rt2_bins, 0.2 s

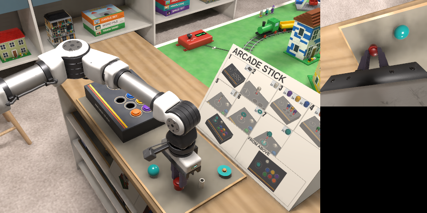R 668 -333 47, 0 0 -100, 14 99 0, 23. Camera 252 -716 773, 51 57 -64, 74 -67 0

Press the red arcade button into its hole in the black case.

0 129 128 132 128 128 128 254
